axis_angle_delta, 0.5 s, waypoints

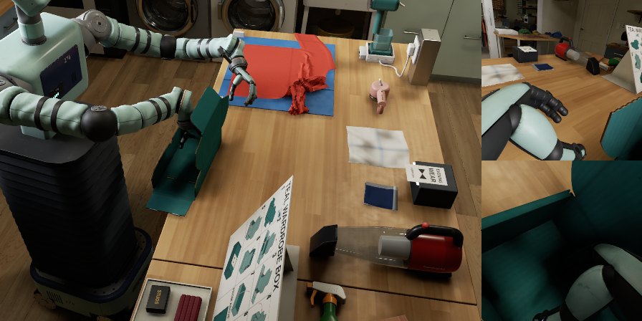R 482 66 929, -36 -9 -93, 89 26 -37, 61, tips 12 3 105, 18 78 106, 3 75 106. L 579 244 1033, -9 -78 -61, -99 11 0, 41, tips 13 -13 105, 18 -66 105, 3 -66 105. Base. Camera 1010 -1021 1966, -23 70 -67, 94 33 2

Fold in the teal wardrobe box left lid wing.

right position: -0.5 -0.3 -1.1; rotation: -0.44 0.88 0.17 2.5; gripper: 5.7; thumb: 0.0 0.0 0.0; index: 0.0 -1.0 0.0; middle: 0.0 0.1 0.0
left position: 1.7 -4.3 0.1; rotation: -0.17 0.44 0.88 0.4; gripper: 4.2; thumb: 0.0 0.1 0.0; index: 0.0 0.0 0.0; middle: 0.0 0.0 0.0
base: 0.0 0.0 0.0
